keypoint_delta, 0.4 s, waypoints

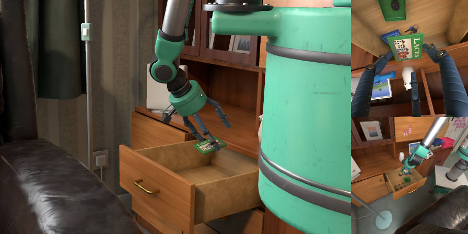R 133 393 1390, 54 79 29, -75 30 58, 97. Camera 574, 0 23 97, 100 -2 0

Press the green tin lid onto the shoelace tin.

R517550463464536476479514471
